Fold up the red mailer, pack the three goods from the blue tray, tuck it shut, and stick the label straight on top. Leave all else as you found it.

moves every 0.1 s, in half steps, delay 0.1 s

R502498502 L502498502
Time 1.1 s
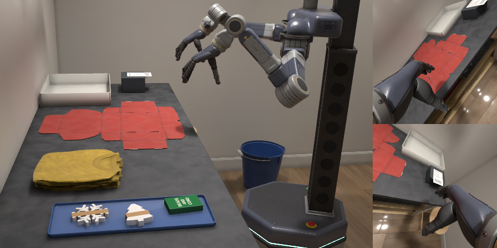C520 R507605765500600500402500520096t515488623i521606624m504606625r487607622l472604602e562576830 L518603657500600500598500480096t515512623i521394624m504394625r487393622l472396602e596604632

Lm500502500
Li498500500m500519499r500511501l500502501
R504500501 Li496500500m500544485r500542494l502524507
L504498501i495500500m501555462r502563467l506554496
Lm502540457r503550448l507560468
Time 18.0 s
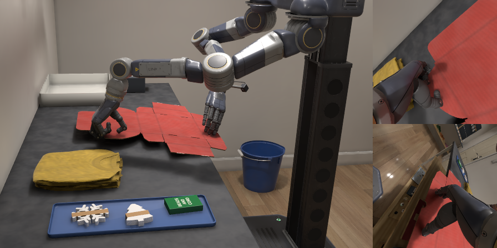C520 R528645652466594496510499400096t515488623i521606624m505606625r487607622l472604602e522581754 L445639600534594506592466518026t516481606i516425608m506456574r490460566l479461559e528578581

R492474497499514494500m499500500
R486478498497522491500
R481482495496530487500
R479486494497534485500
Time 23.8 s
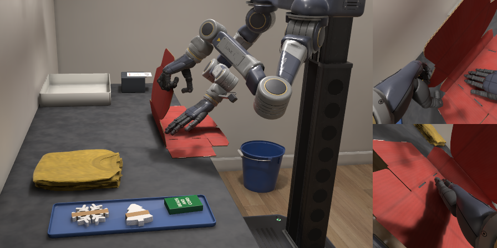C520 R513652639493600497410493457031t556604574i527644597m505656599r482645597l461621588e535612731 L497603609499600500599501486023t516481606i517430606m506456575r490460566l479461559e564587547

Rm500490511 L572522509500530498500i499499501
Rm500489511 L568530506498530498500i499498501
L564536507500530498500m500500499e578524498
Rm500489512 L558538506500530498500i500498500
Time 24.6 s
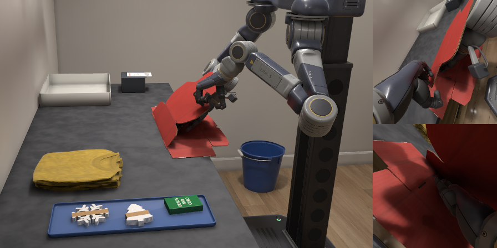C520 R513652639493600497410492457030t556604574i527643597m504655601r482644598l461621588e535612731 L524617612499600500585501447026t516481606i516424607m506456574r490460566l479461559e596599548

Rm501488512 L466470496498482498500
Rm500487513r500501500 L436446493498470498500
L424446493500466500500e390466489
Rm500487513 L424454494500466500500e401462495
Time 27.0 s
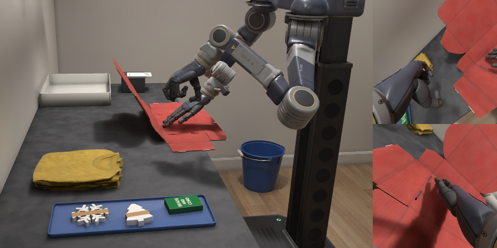C520 R510648648497600499404496472028t556604574i527643597m503650607r483643600l461621588e537612734 L501605588500600500600500502026t516481606i516425608m506456574r490460566l479461559e580592545

Rm501503496
hold
hold
R496500509 L498502510
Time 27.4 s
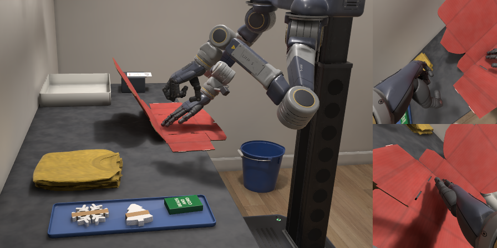C520 R510648648497600499404497472030t556604574i527643597m504653601r483643600l461621588e537612734 L501605588500600500600500502026t516481606i516425608m506456574r490460566l479461559e580592545

R492500521500498500500 L496506520500502500500
R485500536500496500500 L492512535
R478500545500496500500 L488518547500504500500
R470502543 L485518550e465500512
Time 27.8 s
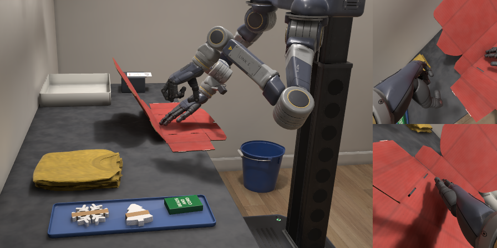C520 R507648653497600499404497471030t556604574i527643597m504653601r483643600l461621588e538610739 L499607593500600500600500501026t516481606i516425608m506456574r490460566l479461559e577593546

R464502532500498500500 L486516546500502500500
R457500511500498500500e485482514 L489514539500502502500
R452498495m500500501e477488494 L492514531500504502500
R451498487e476492486 L493512529
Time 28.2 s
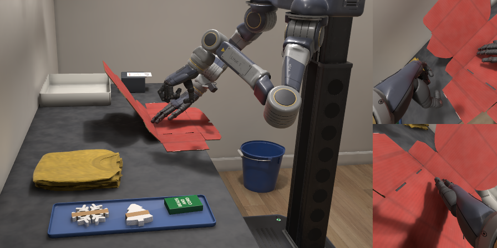C520 R498648658497600499405497469030t556604574i527643597m504654601r483643600l461621588e537605746 L496611603500600500600500499026t516481606i516425608m506456574r490460566l479461559e570593549

R451498487e477492484 L493510529
R451498489m500499500e476492486 L493510529500502500500
R456498494500498502500m500500499e479490490 L496512534500502502500
R481488513498492502500 L513520553498494514500
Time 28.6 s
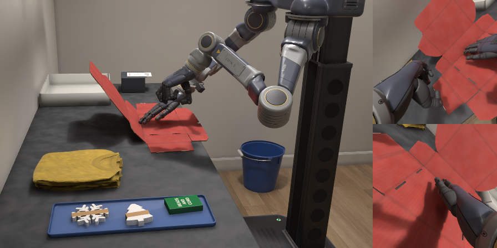C520 R487648656497600499405497469030t556604574i527643597m504653602r483643600l461621588e532604742 L494613609500600500600500497026t516481606i516425608m506456574r490460566l479461559e565594551

R508476532498484500500 L531526575497488526500
R521470542500482500500 L540528584496486532500
R519472542500480500500m500500501 L538528582496484532500e489540551
R510476532500476500500 L530522568497486528500e484530546
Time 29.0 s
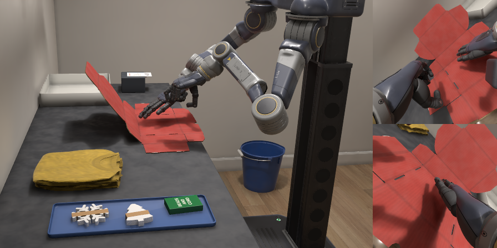C520 R488643663497600499409496458030t556604574i527643597m504654601r483643600l461621588e533600749 L500619625481598497598519505026t516481606i516425608m506456574r490460566l479461559e564602559

R500480520500472500500 L523518553498490522500
R490484510502468498500 L517514540499494516500
R485486505502464498500l500499500 L515510531498494514500
R483486503500464498500e474440520 L513510527498494512500
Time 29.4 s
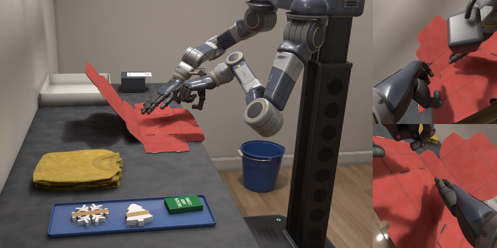C520 R487639667498600499421497438030t556604574i527643597m504654602r483643600l461621588e533591758 L504623636466594494593534512026t516481606i516425608m506456574r490460566l479461559e562608568

R483486503500464500500e473440513 L515510527498496512500
R485488503500464500500l499504495e476444510 L513510527498494512500
R485488503500466498500 L513510529500494510500
R483486503502466498500 L513510529500496510500
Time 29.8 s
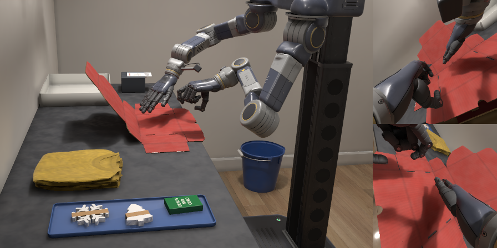C520 R482636668499600499444499417030t556604574i527643597m504654602r483643600l461620589e527575762 L506626643458590491589543516026t516481606i516425608m506456574r490460566l479461559e560612577

R483484503502464500500 L515510527498496510500
R485486503500464500500 L515510527498494512500
R485486503500464500500e486494489 L513510527498494512500e508518534
R485486503500464500500e484498485 L513510527500496510500e524524535
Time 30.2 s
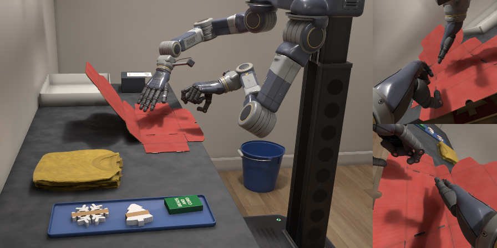C520 R478633669499600500469500405030t556604574i527643597m504654602r483643600l461620588e523571760 L509628650451586488584551519026t516481606i516425608m506456574r490460566l479461559e560615584

R486488501500468498500 L512510524500496510500e535526533
R492490501500476498500 L511508518499496508500e530520526
R496494499500484500500 L508504510499498504500e522512516
Le511506506
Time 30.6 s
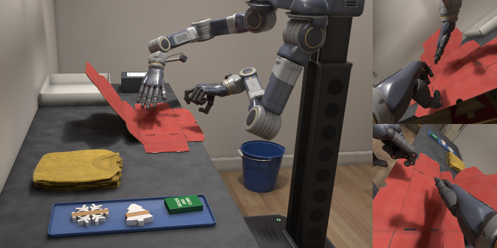C520 R476631669500600500486500401030t556604574i527643597m504654602r483643600l461621588e521571758 L511630654447583486581555521026t516481606i516425608m506456574r490460566l479461559e565619590

R502498498 L502500500
hold
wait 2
L502498500500500502500t501502504i500497506m500500504r500500501
Lt502510513i500487514m499495522r500502512l501502505
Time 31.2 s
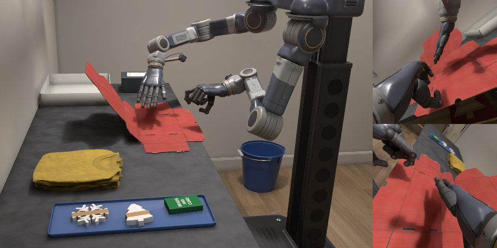C520 R476631669500600500488500401030t556604574i527643597m504654602r483643600l461621588e521571757 L511630654446583486581556521026t516481606i516425608m506456575r490460566l479461559e567620590

Lt502520517i502477516m498472544r498488541l501500526
Lt498526512i504476509m498449543r497461553l497476546
Lt498520504i505486502m499449525r496436539l491441538
Lt498510499i503494499m500469507r500453515l492439515
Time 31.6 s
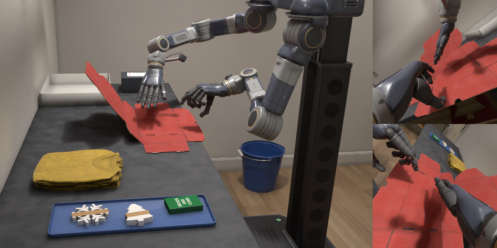C520 R476631669500600500488500401030t556604574i527643597m504654602r483643600l461621588e521571757 L511630654446583486580556521071t517501624i518400625m504431619r488449608l479460589e567620590

Lt499504499m500483500r501476500l497464497
Lr501488497l501488495
Rm500500499r499504495l500500499 Ll500494497
Rt505497502i499497503m500499501
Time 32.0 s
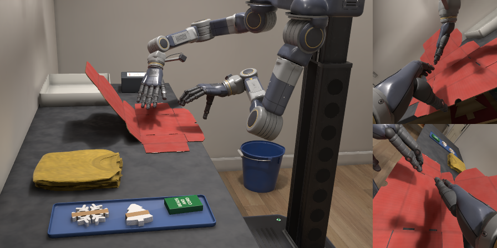C520 R476631669500600500488500401030t556604574i527643597m504654602r483644599l461621588e521571757 L511629654446583486580556521096t515512623i521394624m504394625r488396622l472400604e567620590

Rt521476515i498488512m500491507r500501499
Rt519447533i496477520m500475517r502487512l502500500
Rt492420545i495469522m500469518r504478518l506494506
Rt447411535m499470513r504468520l508489509
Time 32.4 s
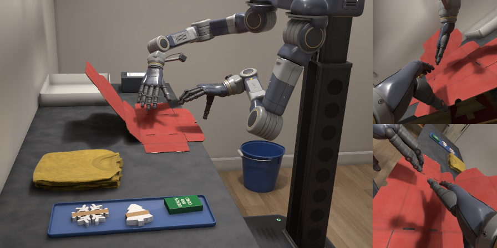C520 R476631669500600500488500401048t577568598i524627613m504636616r483638605l463618591e521571757 L511629654446583486580556521096t515512623i521394624m504394625r488393621l472396603e567620590

Rt443436517i498485507m499479507r503481511l508489509
Rt464467502m500486503r502485506
Rt488486497r501492502l502496503
Rt493495498i500501500m500496500r500493501l501497502 Lt500499500i500501500m500501500r500501500
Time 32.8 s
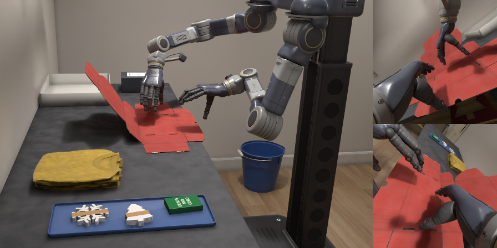C520 R476631669500600500488500401096t521492625i521604625m504608625r487611621l471605601e521571757 L511629654446583486580556521096t515512623i521394624m504394625r488393621l472396603e567620590

R500500500500498500500 L502502498
R500504502500496500500t496502500i501500500m500498500r500497500 L502506498t500497501i500503501m500503500r500503500l500502501e514506499
R499510504500494500500t499504501i500498501m500499500 L504512499500500502500e519506497
R497514508500492500500t500502501i500497501m500498500r500497500 L509520497499500504500t500496501i500504501r500502500l501500500
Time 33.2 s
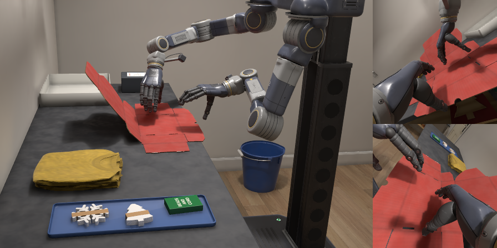C520 R475632669500600500489500401096t515489623i521604625m504605625r487605621l472603603e521572757 L511630654446583486580556520096t515511623i521396624m504395625r488395621l472397603e568621590

R497516508500488500500t500504501i500496501l500498501 L509522497499502506500t500495501r500503500l500502501
R496518509500488502500t500501500i500501500r500498500l500499501 L509524497499502506500t500489502i500506501m500502500r500506500l500505503
R494518509500488502500t500503500i500499499m500495500r500497500l500499501 L509526497499502504500t500496500i500504500m500505500l500501501
R494516509500488500500t500503500i500501499m500495500r500495500 L509524497499500504500t500497499i500504500m500505500r500505500l500501501
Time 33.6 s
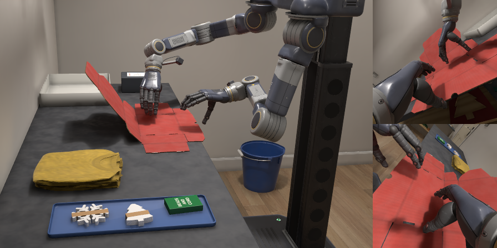C520 R474636672500600499498499400093t515494624i521599626m504603625r487602621l472602603e521576756 L512636654442580486578559519087t515502625i521402626m504398625r488401621l472401605e569620588

R494516509500488500500i500500499m500495500l500497501 L508524499499500506500i500503500m500505500r500504500l501503502
R496518509502488500500t500502500m500496500r500497500l500497502 L510524500499502506500t500497500i500504500m500505500r500504500
R497520506502490500500i500504498 L506520499t500497500i500504500m500505500r500504500l500504502
R500520502t500501500i500507498m500499500l501500500 L498516498t500495500i500504500m500505500r500504500l500504502
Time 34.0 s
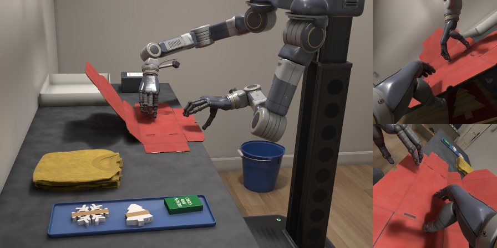C520 R473640674500600500507500400084t515497625i521595627m504597625r488597621l472599605e521577754 L514641654439578486576562518081t515500624i521406626m504404625r488406621l473404607e569620587

R500520502500498500500t500511501i500502499m500497500l501498501 L494512497t500495500i500504500m500505500r500505500l500504502
R502520502t500501500i500503498m500499500l500499501e499506496 L492508497t500498500i501500500m500501500r500505500l500505502
R502520502t500499500m500500501 L486504500t500488500i500506500m500503500r500504500l500504501
L475502502t500495500i500504500m500505500r499504500l500504500
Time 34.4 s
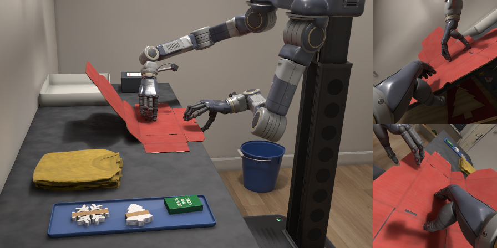C520 R472643674500600499509499400082t515498625i521595627m504596625r488597621l472597606e520579753 L512644653439578486576563518070t515495624i521410626m504409625r488412621l473411609e569620587

L477490502500500498500t500497500r499504500l500503500
Ri500504498l500501500 L487474502501500496500t499499500i500504500m500505500r500504500l500503500
L494466501501502492500t500501500m500505500
Rt500506501i500505499m499499501 L492466499502506488500t500497500i500501500m500501500r500503500l500503500
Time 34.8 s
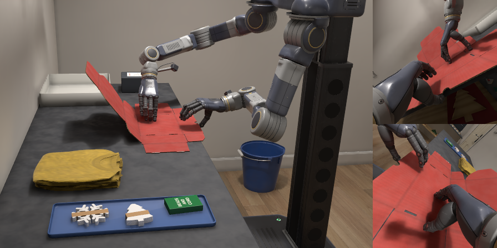C520 R472643674500600499510499400082t516498625i521595627m505595625r488597621l472597606e520579752 L509641654440579486577561518061t515490624i521415626m504415625r487416621l473415609e569620588

Rt500516501i500501500m500496501 L488470498503506484500t501486499i500504500m500502500
Rt500526500i500495501m500494500 L484472497503506484500t501474497i500509499m500504499
Rt500527500i500493502m500493501 L482472499502506486500t502471495i500511499m500506499
R504520501t500525500 L480476498504504487500t503470493i500511498m500506499
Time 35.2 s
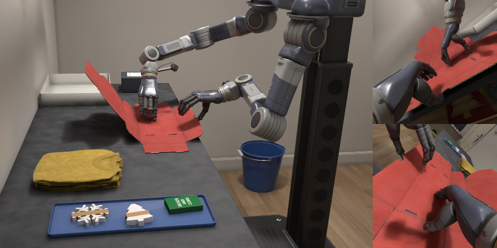C520 R472643674500600500509500400081t516500625i521596627m504596625r488597621l472597606e520579753 L507636654449585490584552516050t514485624i521421625m504418625r487419621l473418609e568620586

Rt500519500 L478480498504506487500t501508501i500497501m500502501r500503500l500502500
Rt500510500i500499500m500498500 L476480500502506486500t502514502i500495501m500501501r500504500l500503500
Rt500502500i500503499m500501500 L474482499502506486500t502517502
Rt500497500i500505498 L474488499503506484500m500501500r500502500l500502500
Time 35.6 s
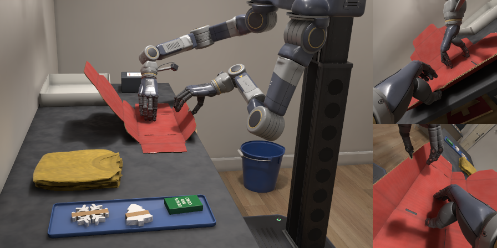C520 R472643674500600501509501400065t515511626i521591628m504591625r488597621l472597606e520578752 L502631653458590494589543513045t514483624i521425625m504423625r487422621l472419609e566619586

Rt500494500i500506498m500503500 L472490497503506484500t502498500m500501500
Rt500493500 L472492499500506486500t502500500i500502500m500502500r500501500
Rt500492500i501507498 L468494498500504486500t501492500i500503500m500501500r500506500l500506500
Rt500492500i501508498m500503501 L462500497502504486500t502478498i500509498m500503499
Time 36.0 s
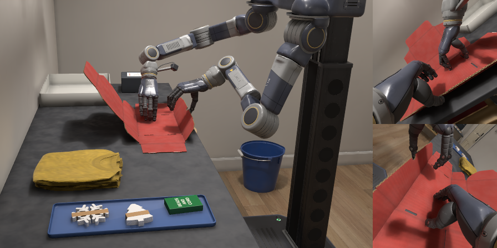C520 R472643674500600501509501400068t515509626i520591628m504593625r488597621l472597606e519578752 L496629653470595497595530509056t514496624i521425625m504425625r487424621l472422609e559616587

Rt500491499 L458504495502506486500t502467496i500512497m500505498
Rm500502500 L455510492500506488500t503462492i500514496m500507498e473480491
Rt500493499 L457516492500504490500t503476495i500507499m500504499
L461520493501502492500t502484496
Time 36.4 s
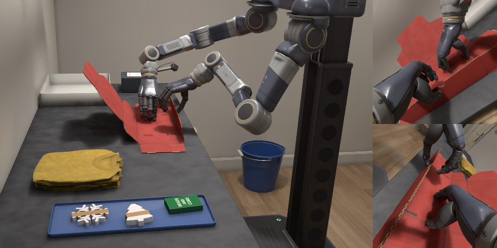C520 R472643673500600500509500400071t515507625i521593628m504593625r488597621l472597606e519578752 L488630652480598499598520505019t516469621i521439622m504431623r487429621l472427609e554612586

Rt500493499 L488512498501500492500t501491498i500505500m500508500r500502500l500502500
Rt500492500 L528496505500500490500t500498500i500503500m500506500r500509500l500509500
Ri500506498 L547492508500500488500t499506502i500499501m500503501
L553502510500500488500t499509503i500499502m500502501r500510500l500510500
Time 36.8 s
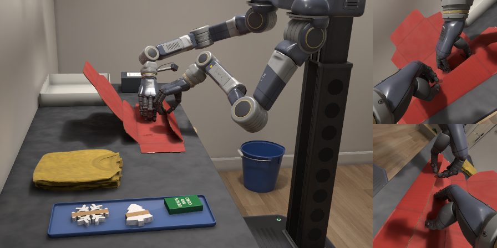C520 R472643673500600500509500400071t515507625i521593628m504593625r488597621l472597606e520578752 L488631652485599500599515504006t516461620i521442623m504437623r487432621l472430609e553612586

L549510509499500492500e510508502
L545514508499500492500t500501501r500504500l500504500
L535514506t500497500i500503500m500503500r500503500l500503500
L524510504499500496500t500495499i500502499m500502500r500495500l500495500
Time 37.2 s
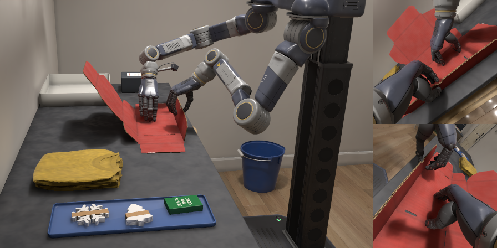C520 R472643673500600501509501400071t515507625i520594628m504594625r488597621l472597606e519578752 L499633654493600500600507504015t515469623i521441625m504439624r487442621l472440609e556614587

L512504502t500494499i500502499
Lt500502502i500495501m500498501
hold
Rt500493499i501505498
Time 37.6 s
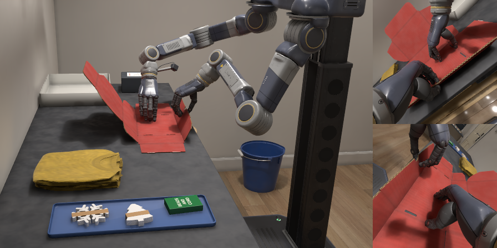C520 R472643673500600501509501400071t515507625i520594628m504594625r488597621l472597606e519578752 L502634654494600500600506504011t515466623i521441625m504439625r487437621l472435609e557615588

Lm500499500
hold
Rt500492500
L500502502
hold
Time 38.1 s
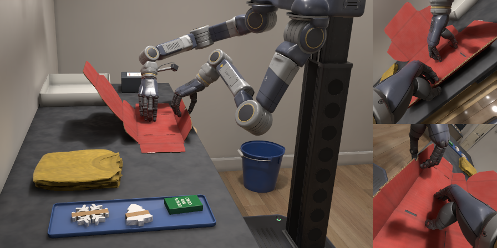C520 R472643673500600501509501400072t515507625i521594628m504594625r488597621l472597606e519578752 L502634654494600500600506504016t515469625i521438625m504438625r487437621l472435609e557615588

hold
Rt500495499i500504498
Rt500498500i500503499m500500501 L500500500
R503520509t501502500i500501499m500498501r500499501l500499500 Lt500499500m500501500r500501500l501501500
R503516509t501503500
R503510509t501509499i500498499m500494500r500497500l500498501 L500500500t500498500m499500500r500503500l500503500
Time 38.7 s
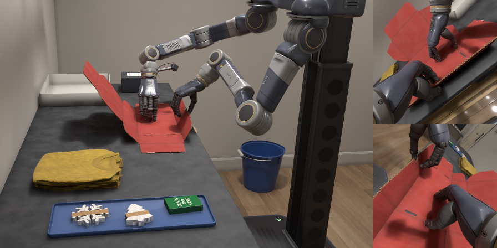C520 R472643673500600500509500400071t515508625i520593628m504595625r488596622l472596606e520578752 L502634654495600500600505504015t515468625i521438625m504438625r487438621l472435609e557615588

R503500509t501519498i500493500m500490500 L502500498500502500500t500491497i500504499m500502499
R503486507t502527496i500489500m500486499r500496500l500497502 L503500496t500495500i500505500m500504500r500504500l500504500
R504474503t500488500i501501498m500501500r500497500l500497501 L505500497500502500500
R504466503t499480501i501503496m500503500r500496500l500496502 L507498495500502500500t500498500i500501500m500501500r500504500l500504500
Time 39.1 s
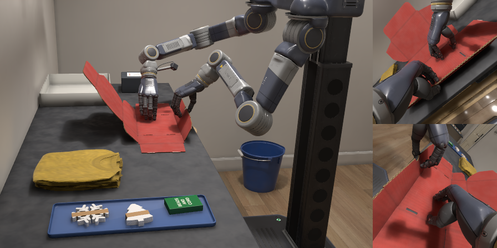C520 R472642675500600500510500400043t516526624i520583629m504585625r488593621l472595607e520578753 L502634654495600500600505503007t515463623i521441625m504440625r487441621l472439609e558615587

R504464503i501506497r500497500e497480506 L507500495500504500500t501485494i500507497m500504498r500505500l500505500
R498464500498508498500i500503498e497480506 L502500488500502498500t503474488i499514494m500507497
R489462492494528491500e501486508 L494498466500498488500t503472486i499517493m501508497
R482458485491546484500e503488509 L487496447502498480500t503475487i499517493
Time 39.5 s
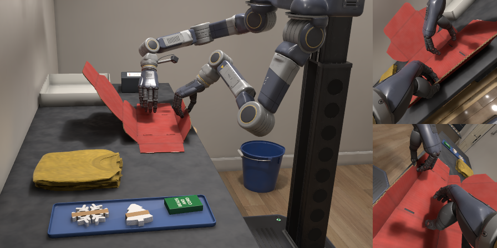C520 R472634675501600500507500400066t515506625i521587626m504588625r488589622l472590609e520574755 L503634653495600500600505501000t516458622i521443625m504444624r487446622l472444610e559615586

R480454484489554482500e504486511 L483496438502498478500t503475487r501505498
R480454484487554481500e506484513 L485498438500496478500m500508496r501506497l500501500
R481454482487554481500e502480511 L485496438500496478500
R482462489487556483500t500501500i500499500r500498500l500498500e506480513 L486496445502496480500
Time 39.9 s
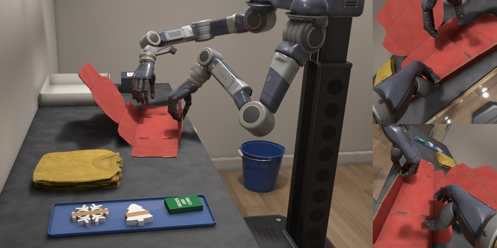C520 R468624672512599489469493405067t515506625i521588625m504588625r488589622l472590609e521571758 L500633640511599500599489503000t515458622i521444624m505444624r487445622l472445609e559613581

R485480505484554485500t500508500i500496500m500498500e520492524 L491498462500496488500
R488498522480554486500t500504500m500495500r500496500l500497500e533508530 L498502479499498494500
R490512533477554490500t500508500i500496500m500497500e543516534 L501502492
R491518537477554492500t500499500i500499500m500499500r500499500l500497500 L502502498
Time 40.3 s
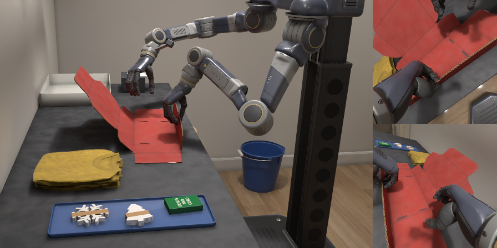C520 R463620673514594468428488432059t515511625i521584625m504585625r488586622l472587609e528569766 L498633631522598502597478505000t515458622i521444625m504445624r487446621l472446609e558612578

R491520539477554492500t500502500i500498500m500499500r500496500l500497500 L502504500
R493522539479552492500t501511499i500493500m500496500r500494500l500495500 L502506500500500502500
R493522537479550492500t500503500i500495500m500495500r500496500
R495518530481544493500t500501500m500495500r500496500l500497500 L502508500
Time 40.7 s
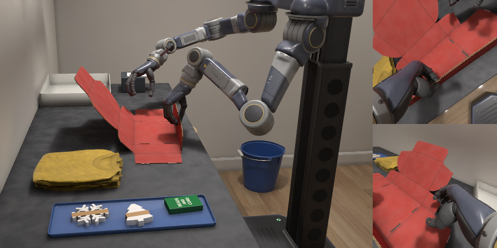C520 R461624681502586449406484469048t515518624i521579625m504583625r488581622l472582609e538571772 L498633632521598501598479505000t515458622i521444624m504445624r487446621l472446609e559612578

R496512520487532494500r500498500e524526504
R496506511492520497500m500498500e518528499
R497502506496510497500
Rm500499500
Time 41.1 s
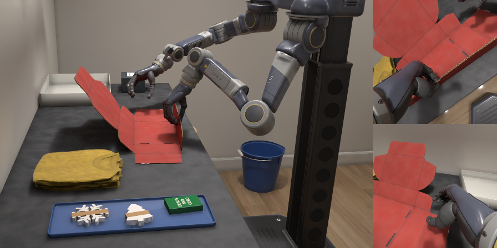C520 R459626685494581441401485491047t515516625i521578625m504579625r488579622l472580609e543577773 L497633632520598501598479505000t515458622i521445624m504445624r487447621l472446609e559612578

hold
R502500498
R498504498
R490514498500502500500
R476528496500506500500
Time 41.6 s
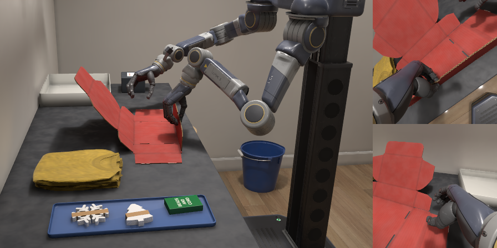C520 R458627685494581441401486492047t515516625i521578625m504578625r488579622l472580609e542578772 L497633632520598501598479505000t515458622i521445624m504445624r487447621l472446609e559612578

R454550496500510500500
R450560485500510500500
R477544459502508502500
R514518444 L504508499
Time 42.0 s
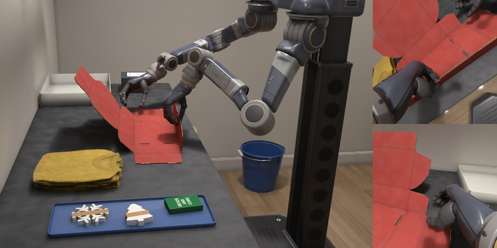C520 R450638682490581442401486498047t515516625i521578625m504578625r488579622l472580609e538589763 L497634632521598501598479505000t515458622i521445624m504445624r487447621l472446609e559612578

R552490457500502500500
R573470468e545538500
R574468460499498496500i500498500e529522499
R563476444497492491500e504514489
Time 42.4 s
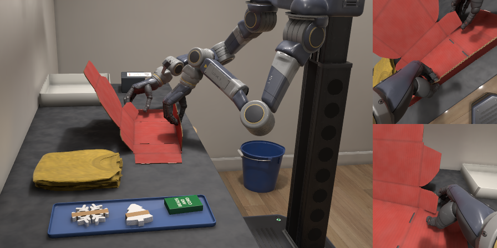C520 R461635673489581442401486499047t515516625i521579625m504578625r488579622l472580609e546599761 L498634632520598501598480505000t515458622i521445624m504445624r487447621l472446609e559612578

R543492429494490489500e482512476 L502508500
R522508423494492489500e466512465
R497514435495496493500i501498500
R479516449498498498500i501498500 Lt504475488
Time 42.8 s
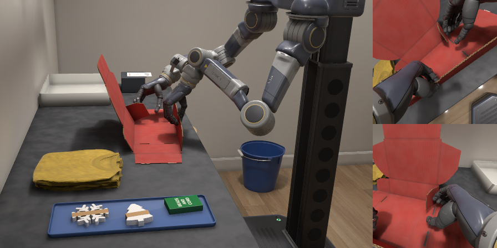C520 R469634658499579438400494494046t515516625i521577625m504578625r488579622l472580609e541602754 L497634632520598501598480505000t515458622i521445624m504445624r487447621l472446609e559612578

R471516460i501499500
R479508480
R513492517i500501500
R536478551
